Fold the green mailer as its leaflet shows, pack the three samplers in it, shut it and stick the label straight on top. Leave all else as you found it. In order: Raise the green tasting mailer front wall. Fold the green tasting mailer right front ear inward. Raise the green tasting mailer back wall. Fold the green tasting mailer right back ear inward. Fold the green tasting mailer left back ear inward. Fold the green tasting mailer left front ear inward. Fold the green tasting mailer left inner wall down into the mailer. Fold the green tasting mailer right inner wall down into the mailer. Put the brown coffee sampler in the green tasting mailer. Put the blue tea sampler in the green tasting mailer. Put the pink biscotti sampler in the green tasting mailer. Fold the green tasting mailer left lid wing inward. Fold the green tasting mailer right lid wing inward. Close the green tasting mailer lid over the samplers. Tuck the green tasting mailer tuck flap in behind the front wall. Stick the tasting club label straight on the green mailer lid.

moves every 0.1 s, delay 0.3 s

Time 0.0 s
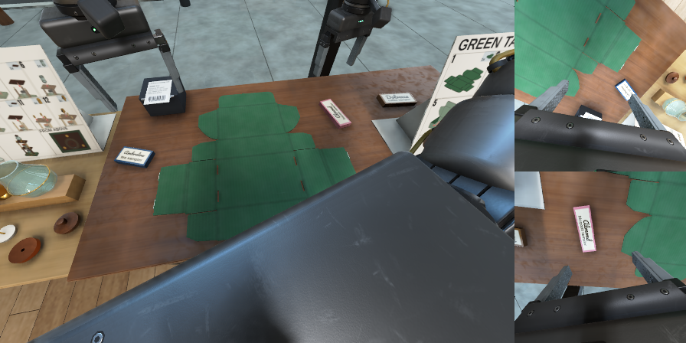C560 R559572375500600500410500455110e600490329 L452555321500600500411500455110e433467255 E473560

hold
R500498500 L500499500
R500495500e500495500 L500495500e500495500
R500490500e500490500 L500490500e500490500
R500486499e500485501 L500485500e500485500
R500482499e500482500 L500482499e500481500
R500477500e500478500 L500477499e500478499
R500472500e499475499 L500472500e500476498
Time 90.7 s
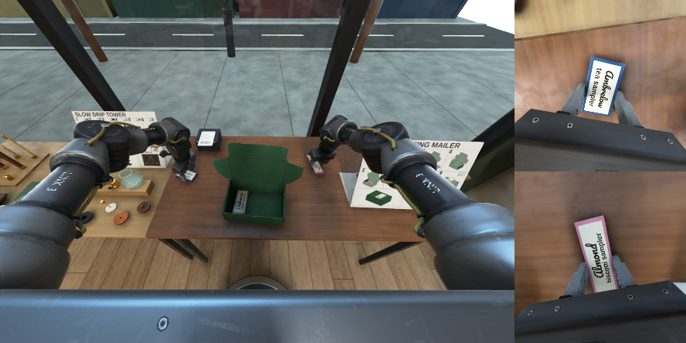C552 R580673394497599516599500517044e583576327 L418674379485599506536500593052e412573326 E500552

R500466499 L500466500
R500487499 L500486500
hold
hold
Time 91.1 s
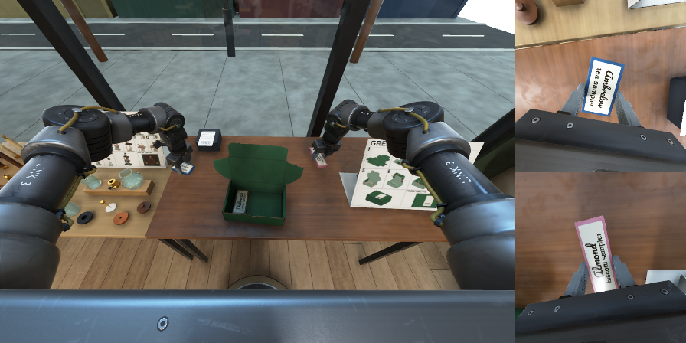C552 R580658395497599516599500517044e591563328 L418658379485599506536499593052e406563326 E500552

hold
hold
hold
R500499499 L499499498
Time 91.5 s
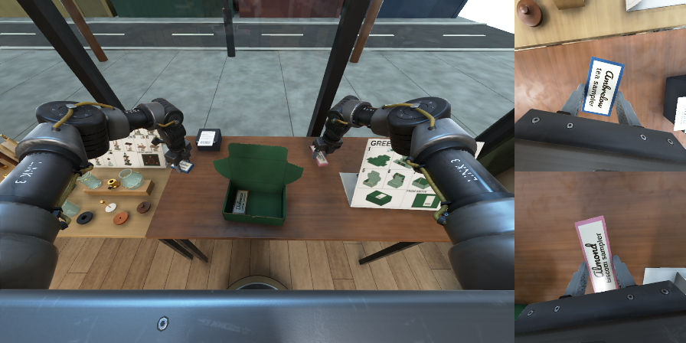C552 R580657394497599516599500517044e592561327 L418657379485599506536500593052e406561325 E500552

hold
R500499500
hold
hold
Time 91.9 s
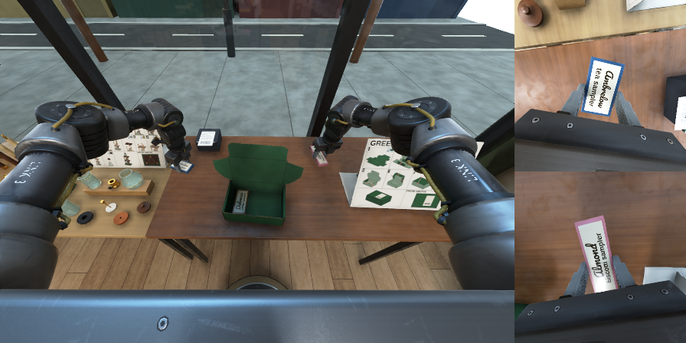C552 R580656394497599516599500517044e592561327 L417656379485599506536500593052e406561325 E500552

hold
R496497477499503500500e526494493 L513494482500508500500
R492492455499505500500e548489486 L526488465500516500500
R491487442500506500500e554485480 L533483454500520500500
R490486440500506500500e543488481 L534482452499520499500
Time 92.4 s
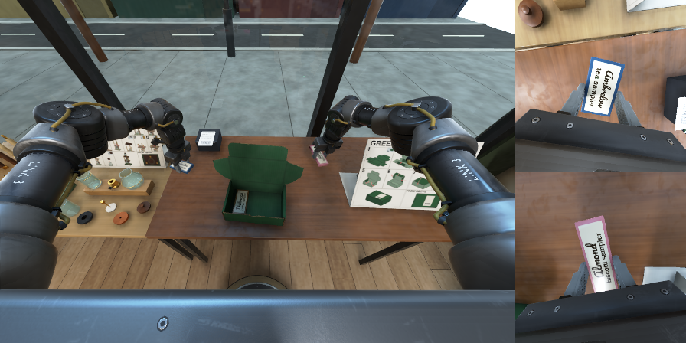C552 R580656394497599516599500517044e592561327 L418656378485599506537500593052e405561325 E500552

R490488439500506500500e536491482 L535485452499521499500e490485497
R490489440499507500500e530493484 L535487455499521500500e499484499
R489490442499507500500e522494487 L537488459499521500500e510481504
R487489442499507500500e513491492 L542488461499521500500e519482508
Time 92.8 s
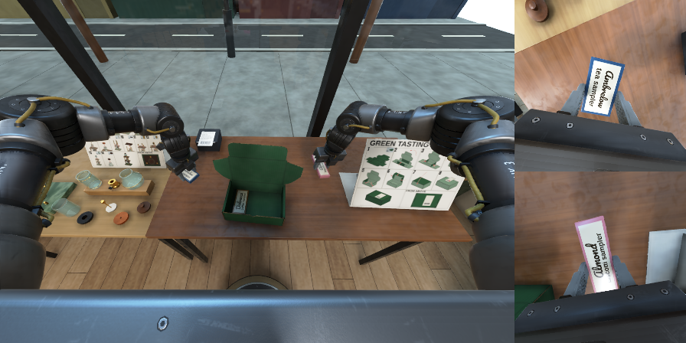C552 R576653375499599516600500509044e610556321 L429651364487599510558500582052e396556323 E500552

R483488441499507500500e505488498 L547490464499521500500e528488511
R481488441499507500500e496490501 L550494469499521500500e535495514
R479489443498506500500e489492507 L552496478499521500500e540499514
R479488447499506500500e481488511 L555497485499521500500e546499514
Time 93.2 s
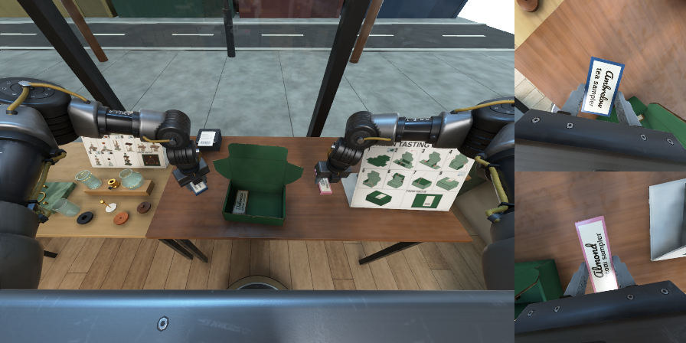C552 R571647348501599517600500499044e620553315 L446645344491599513581500558052e399548323 E500552

R487494463499504500500e483490510 L556501491500521500500e549503511
R495497483499502500500 L559501497500521499500e550502509
L560502501500521499500e550503506
L560503503500521499500e550503503
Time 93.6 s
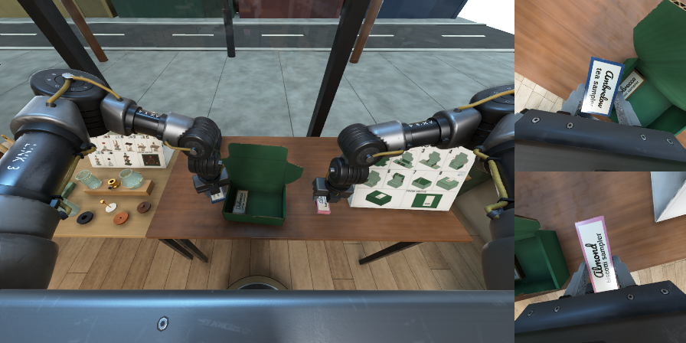C552 R563643326502599516600500490044e617549317 L468644336494599514595501532052e416547329 E500552

R500500500 L558505503500520500500
L551509502500518499500
L533526501501512499500
L513546501
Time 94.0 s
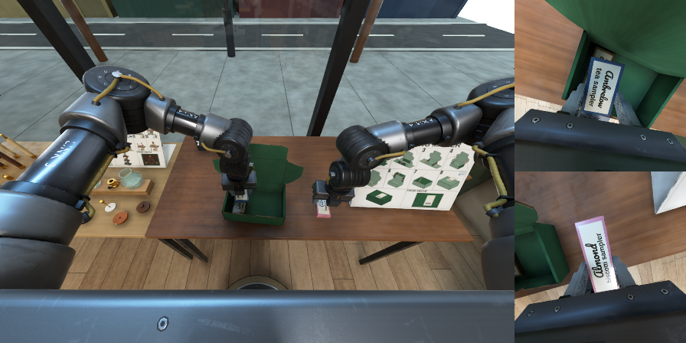C552 R562641324502599515599500489044e615546318 L491644336499599515600500503052e436547332 E500552

L501555503e503545497
L498553503e502543495
L498542502e501532495
L499528500500500500510e501522496
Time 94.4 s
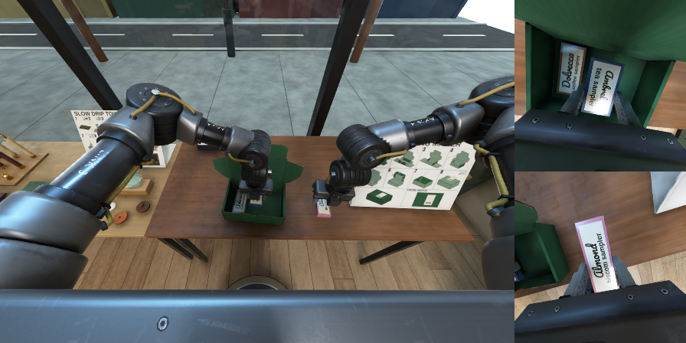C552 R562641324502599515599500489044e615546319 L503656337502599515599500489052e449555331 E500552

L499514499500500500508
hold
hold
L499497501
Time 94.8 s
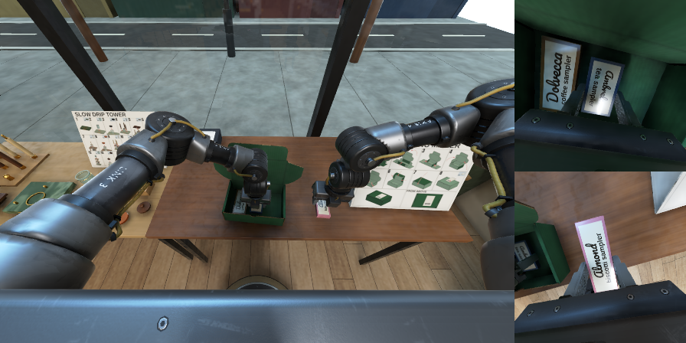C552 R562642324502599515599500489044e615547319 L503672337502599515599500488053e451570329 E500552

L499479500
L499456499
L498443498
L494443496500501500496
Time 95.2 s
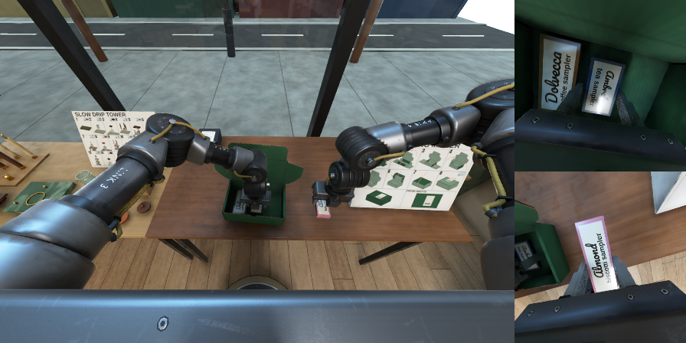C552 R562642324502599515599500489044e615547319 L503672337502599515599500489060e450571329 E500552

L485448493499511501500
R497500501 L474453491499524502500e466457502
R479501504 L463458488498534502500e455460499
R458502508 L457461488497538502500e447462495
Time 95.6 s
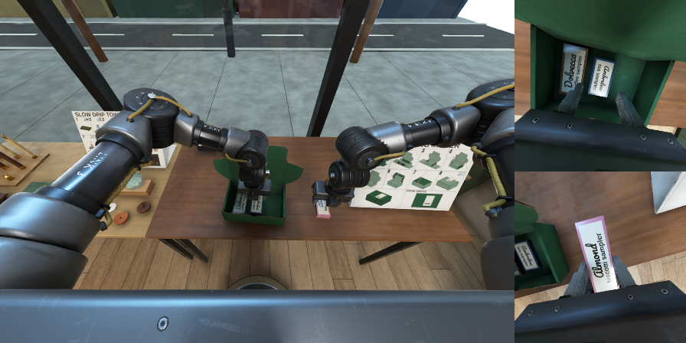C552 R562642324502599515599500489044e615547319 L502650336503599516599499487060e447558331 E500552

R444503511 L457463495497539501500e447465490
R441503512e436494521 L459464506497540501496e450468487
R444502511e436491516 L465466520497539502500
R446503511e442496511 L470470532498539502500
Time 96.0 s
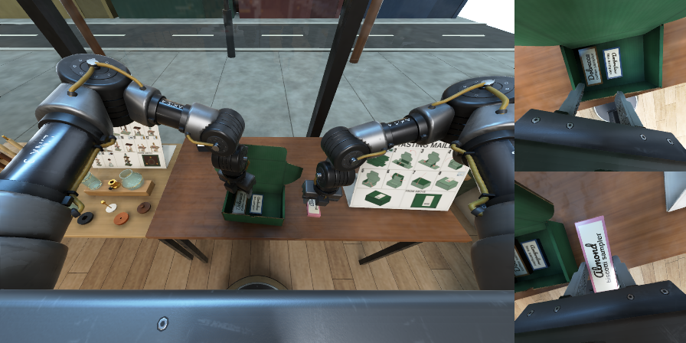C552 R551644326502599515599500489044e606548323 L487634332507599511583501444056e430542331 E500552

R449507510 L472478542498539502500
R454513509 L473486547498539502500
R470528507 L473491551498538501500
R487545505 L474494550498537501500
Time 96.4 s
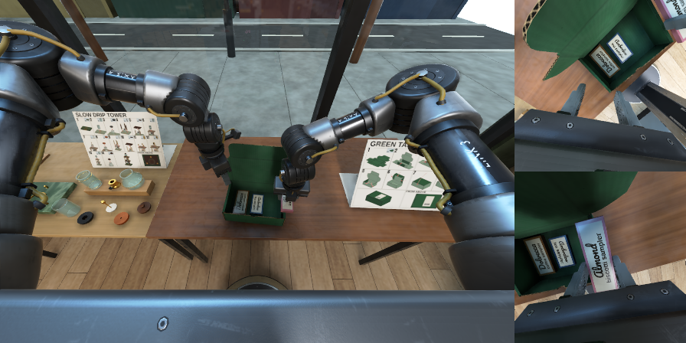C552 R529645331502599515599499489044e582546330 L474621341509600504541500409052e414530326 E500552

R500553503 L483497534499525501500
R503551502 L494498515500512501500
R503540500e497527497
R501528499501500500510e496519497
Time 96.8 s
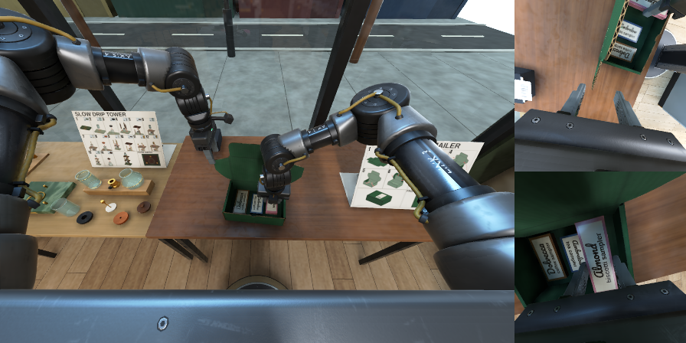C552 R519658334502599515599499489044e569555331 L463617361508600496492497400052e414527325 E500552

R500513500501500500508
hold
hold
R501500500
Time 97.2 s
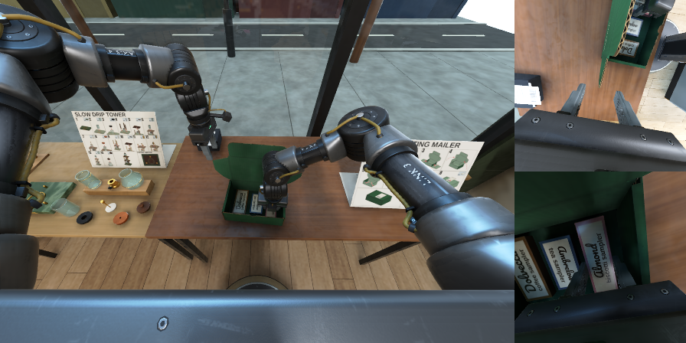C552 R519673334502599515599500489046e567568330 L462617362507600496487497401052e415526325 E500552

hold
hold
hold
hold
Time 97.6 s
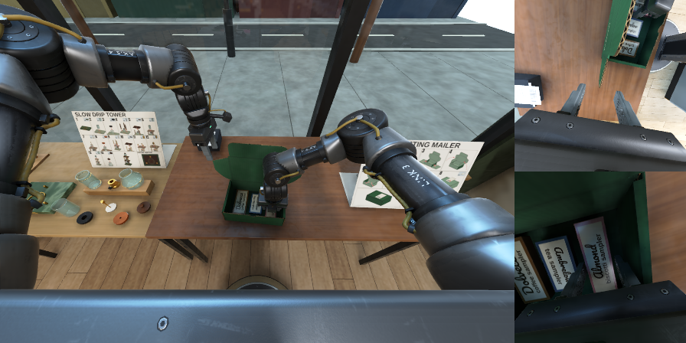C552 R519673334502599515599500489052e567569329 L462617362507600496487497401052e415526325 E500552

R501500500 L501500500
R501501501 L501501500
hold
hold
hold
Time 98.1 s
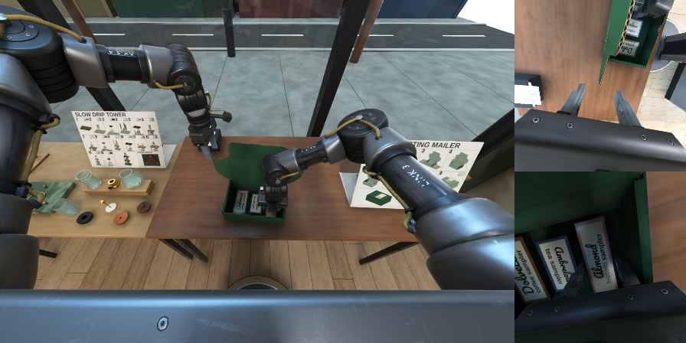C552 R519673334502599515599500489052e567569329 L462617362507600496487497401052e415526325 E500552

R499476499
R499453498
R500441497
R502444494500499500500
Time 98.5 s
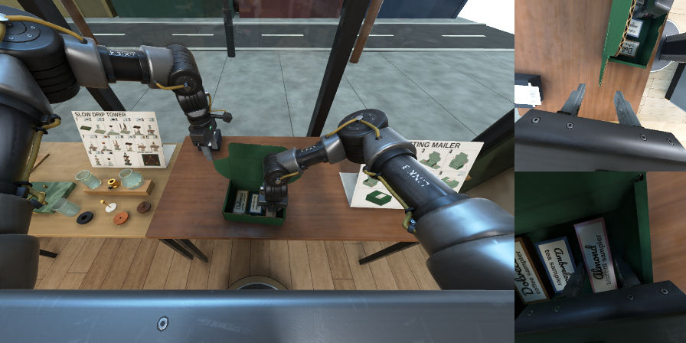C552 R519673334502599515599500489052e567569329 L462617362507600496487497401052e415526325 E500552

R507447491499489499500e511455500
R512452488498477499500e520456498
R516457485497468499500
R520459486497463499500
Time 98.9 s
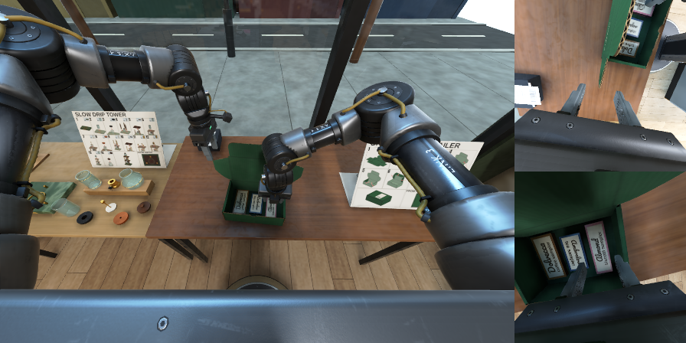C552 R519653333501599516599500490052e570555331 L463617362507600496487497401052e415526325 E500552

R522463494497461499500
R522465506497462499500
R522468520497462499500
R523472529497462499500e532479487
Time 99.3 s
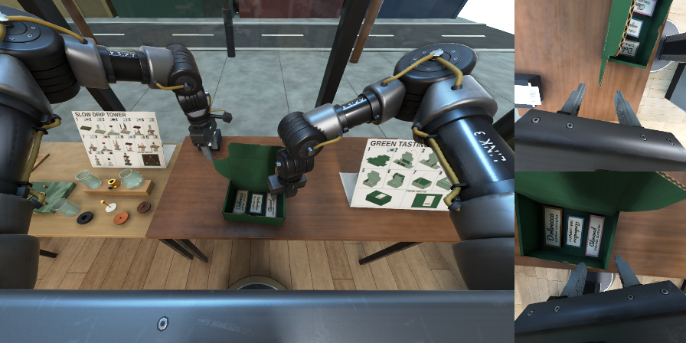C552 R526634327496599512594499535052e580539329 L462617362507600496487497401052e415526325 E500552

R524478535498461499500e525483488
R524485538498461499500e516487491
R524491539498462499500 L500500500
R523493539498464499500
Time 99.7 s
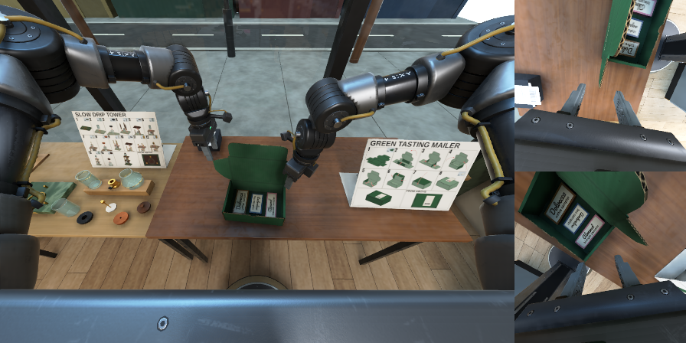C552 R535621336493600506563500578052e594529324 L462617362507600496487497401052e415526325 E500552

R516496526499476499500
hold
R501499501500498500500
hold
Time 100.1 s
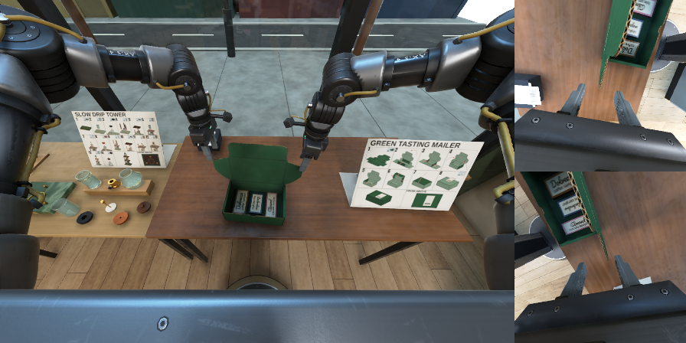C552 R545617351493600499517502598052e599525322 L462617362507600496487497401052e415526325 E500552

R500500499
R498507500500500500489 L502506500500499500489
R494518501500499500500 L505517498
R491527501500498500484 L508527497500498501478
